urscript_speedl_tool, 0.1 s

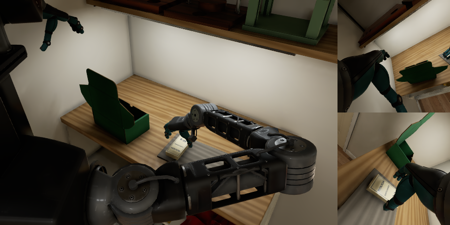R 41 720 789, 10 97 22, -85 -3 53, 86, tips 15 -3 125, 21 98 126, 4 97 125, -12 97 122. L -347 349 857, 0 100 0, -45 0 -89, 96, tips 15 36 106, 21 -130 107, 4 -130 108, -13 -130 104. Base. Camera 778, 0 60 80, 100 0 0

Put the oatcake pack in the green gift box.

speedl(in_tool([0.002, -0.002, 0.003, 0.00, 0.00, 0.00]), a=5) # right
rq_move(26) # right
set_thumb([0.000, 0.000, 0.000]) # right
set_index([0.000, 0.000, 0.000]) # right
set_middle([0.000, 0.000, 0.000]) # right
set_ring([0.000, 0.000, 0.000]) # right
speedl(in_tool([0.000, 0.000, 0.000, 0.00, 0.00, 0.00]), a=5) # left
rq_move(0) # left
set_thumb([0.000, 0.000, 0.000]) # left
set_index([0.000, 0.000, 0.000]) # left
set_middle([0.000, 0.000, 0.000]) # left
set_ring([0.000, 0.000, 0.000]) # left
set_base([0.000, 0.000, 0.00])
